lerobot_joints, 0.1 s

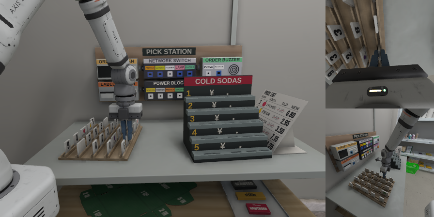R joints 21 33 118 0 29 -25, 495 -162 48, 0 0 -100, 7 -100 0, 8. Torso joints 494. Camera -226 -404 337, 96 15 -24, 15 -99 -1
{"j1.pos": 20.5, "j2.pos": 33.4, "j3.pos": 117.7, "j4.pos": 0.2, "j5.pos": 29.0, "j6.pos": -24.7, "grip.pos": 7, "t1.pos": 494.0}

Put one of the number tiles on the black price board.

{"j1.pos": 20.5, "j2.pos": 33.4, "j3.pos": 117.6, "j4.pos": 0.2, "j5.pos": 29.0, "j6.pos": -24.8, "grip.pos": 0, "t1.pos": 494.0}
